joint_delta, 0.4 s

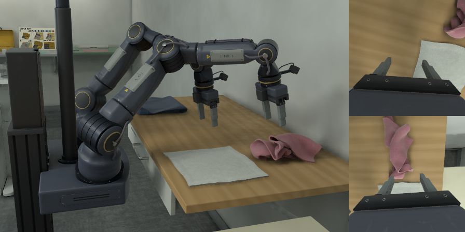R joints -32 56 -91 60 53 84 -38, 610 -307 1027, 25 1 -97, 4 -100 0, 70. L joints -32 46 20 75 -37 75 67, 468 -95 970, 17 2 -98, 12 -99 0, 85. Torso joints 435. Base. Camera -44 -1271 1354, 29 91 -28, 95 -30 3

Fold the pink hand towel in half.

R580529545346526507597500 B500500500
